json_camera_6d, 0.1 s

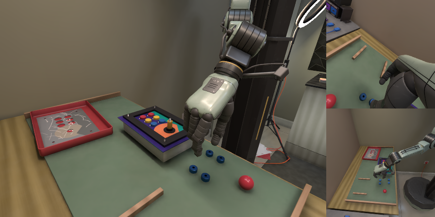R 106 87 436, -3 91 42, -76 25 -59, 27, tips 19 24 148, 20 89 150, 8 52 89, -13 48 79. Base. Camera 1166, 3 -91 -41
{"arm": {"position": [0.106, 0.087, 0.436], "rotation": [0.646, 0.335, -0.686, -0.763, 0.253, -0.595], "gripper": 0.027, "thumb": [0.019, 0.024, 0.148], "index": [0.020, 0.089, 0.150], "middle": [0.008, 0.052, 0.089], "ring": [-0.013, 0.048, 0.079]}, "base": [0.000, 0.000, 0.000]}

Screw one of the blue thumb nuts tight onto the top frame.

{"arm": {"position": [0.110, 0.121, 0.441], "rotation": [0.647, 0.328, -0.689, -0.762, 0.249, -0.597], "gripper": 0.028, "thumb": [0.020, 0.025, 0.148], "index": [0.020, 0.089, 0.150], "middle": [0.008, 0.052, 0.089], "ring": [-0.013, 0.048, 0.080]}, "base": [0.000, 0.000, 0.000]}
